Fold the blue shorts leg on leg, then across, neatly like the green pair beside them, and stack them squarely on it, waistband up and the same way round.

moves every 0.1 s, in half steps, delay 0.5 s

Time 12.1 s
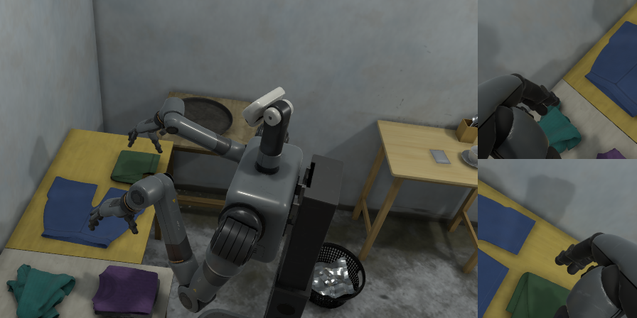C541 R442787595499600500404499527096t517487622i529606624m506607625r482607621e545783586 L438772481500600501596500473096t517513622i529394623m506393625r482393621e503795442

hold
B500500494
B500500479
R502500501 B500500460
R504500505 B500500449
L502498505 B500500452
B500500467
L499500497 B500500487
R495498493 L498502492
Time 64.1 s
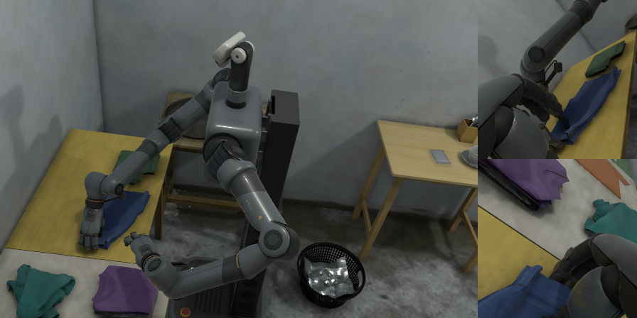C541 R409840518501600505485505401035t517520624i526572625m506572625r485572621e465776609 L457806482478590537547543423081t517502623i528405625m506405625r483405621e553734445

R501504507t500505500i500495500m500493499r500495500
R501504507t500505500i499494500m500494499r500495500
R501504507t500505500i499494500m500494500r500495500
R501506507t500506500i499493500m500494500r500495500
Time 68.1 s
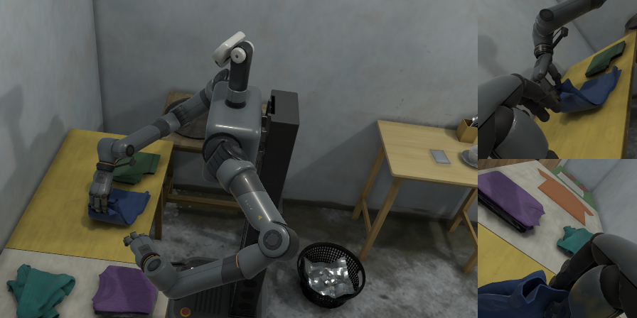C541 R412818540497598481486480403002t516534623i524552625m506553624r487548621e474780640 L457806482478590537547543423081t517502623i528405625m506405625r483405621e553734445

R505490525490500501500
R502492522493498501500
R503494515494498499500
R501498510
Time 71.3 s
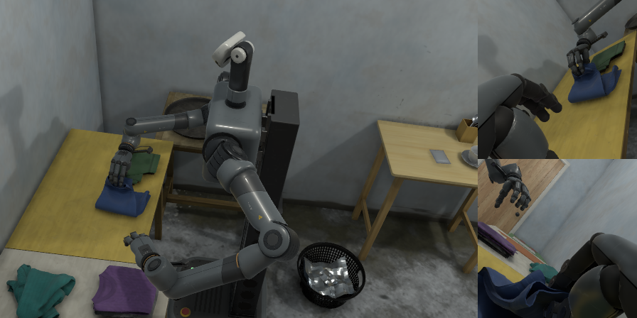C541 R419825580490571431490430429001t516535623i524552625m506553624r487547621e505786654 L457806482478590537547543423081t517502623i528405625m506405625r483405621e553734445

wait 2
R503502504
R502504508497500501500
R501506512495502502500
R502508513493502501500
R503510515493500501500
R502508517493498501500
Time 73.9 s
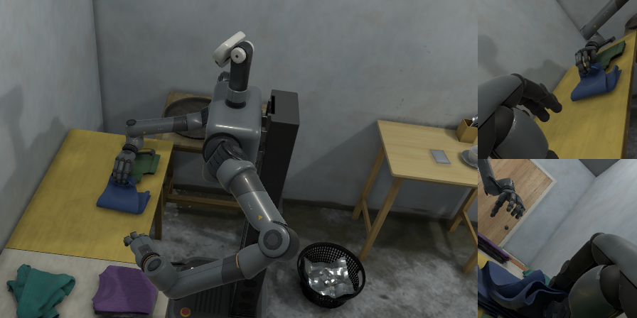C541 R420831590488562422491421439001t516535623i524552625m506553625r487548621e505788651 L457806482478590537547543423081t517502623i528405625m506405625r483405621e553734445

R502496501t500495500
R502496501t500496500
R499496502502500501500
R499496502
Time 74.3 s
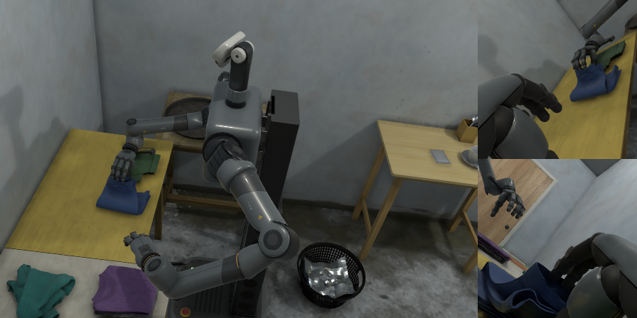C541 R420830590488562423491422438050t517514624i527581626m506581625r485578622e505788652 L457806482478590537547543423081t517502623i528405625m506405625r483405621e553734445

R500494500503500499500t500499500
hold
R501496503503500499500t500501500
R502496505504500500500t500502500
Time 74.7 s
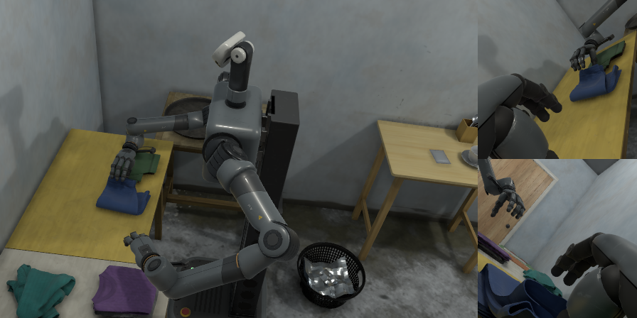C541 R420829590488563423491422438065t517505623i527587625m506587625r484587621e506788653 L457806482478590537547543423081t517502623i528405625m506405625r483405621e553734445

R502494505505500498500
R502496505505500498500e499492515
R500496504504500500500t500501500
R500496504504500500500
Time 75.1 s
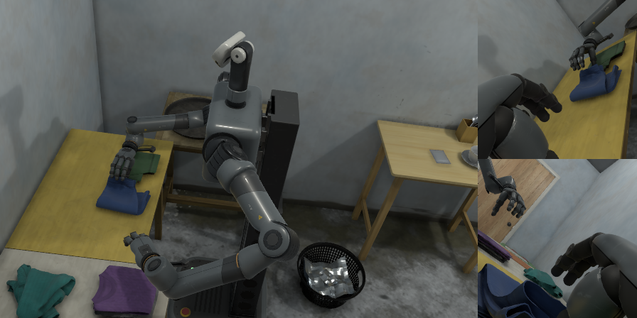C541 R420828590489565425491424436066t517504623i527587625m506587625r484587621e506787654 L457806482478590537547543423081t517502623i528405625m506405625r483405621e553734445

R502496505505500498500
R502496505505500498500
R500494504505500498500
R500496504504500500500
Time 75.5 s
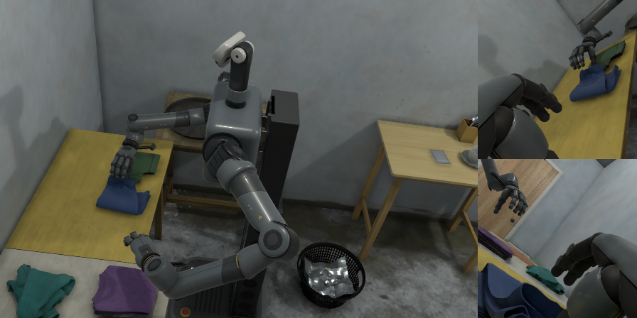C541 R420827591489568427490426433064t517506623i527587625m506587625r484587621e507786656 L457806482478590537547543423081t517502623i528405625m506405625r483405621e553734445

hold
hold
hold
R502494505504500500500t500506500i500496500m500495500r500495500
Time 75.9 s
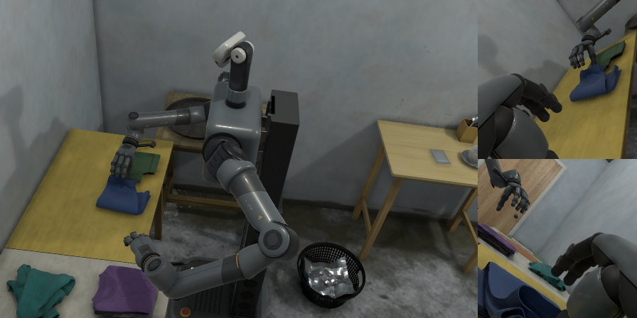C541 R420826592489571430489429430064t517506623i527587625m506587625r484587621e507785658 L457806482478590537547543423081t517502623i528405625m506405625r483405621e553734445

R502490513507500499500
R501486514508500498500t500506500i500496500m500495500r500495500
R502484513508500498500t500501500i500499500m500499500r500495500
R501482510510500499500t500506500i500497500m500499500r500495500
R502480505514500499500t500501500i500498500m500499500r500499500
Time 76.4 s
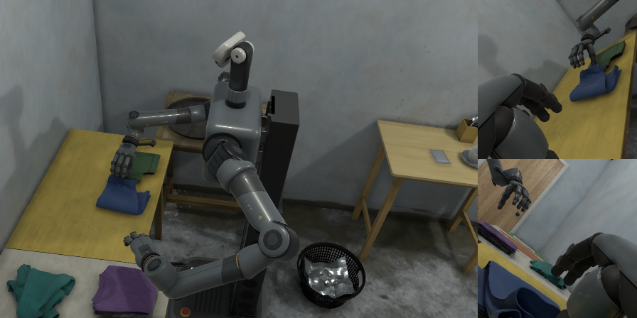C541 R420826593489572431490430429064t517506623i527587625m506587625r484587621e507784659 L457806482478590537547543423081t517502623i528405625m506405625r483405621e553734445

R500476496519500499500t500505500i500497500m500498500
R499474486522500496500t500499500i500499500m500499500r500502500
R499472477528500495500
R498472470530500496500
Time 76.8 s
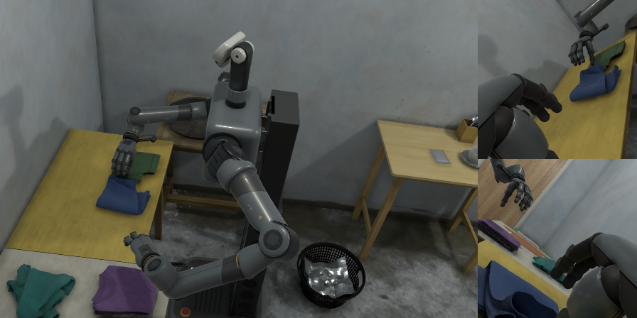C541 R421823596490576435489435425053t517512623i527583625m506582625r484581621e508782662 L457806482478590537547543423081t517502623i528405625m506405625r483405621e553734445

R498478465529500497500
R499486463527500496500
R499494463524500497500
R498500461522500498500
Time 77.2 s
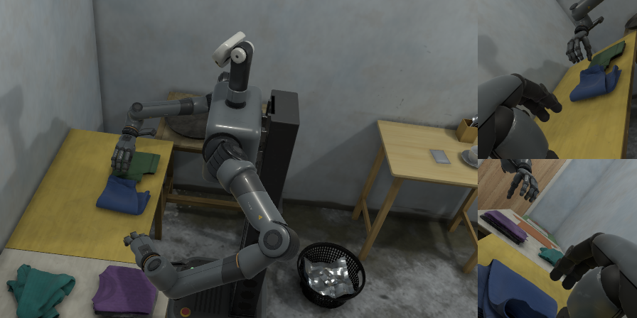C541 R421819595492584446488446417048t517516623i527580625m506580625r484580621e508778667 L457806482478590537547543423081t517502623i528405625m506405625r483405621e553734445

R499504459522500498500
R500506457522500498500
R499510456520500497500
R499512456520500497500
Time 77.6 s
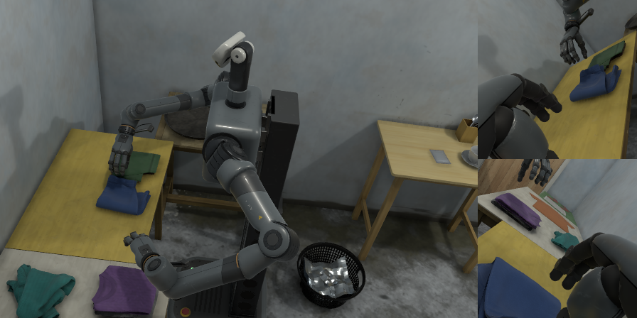C541 R421815590494593464486463408049t517514623i527580625m506580625r484580621e501772670 L457806482478590537547543423081t517502623i528405625m506405625r483405621e553734445

R499512459520500497500
R498512461520500497500
R498514465519500499500
R498514470516500500500
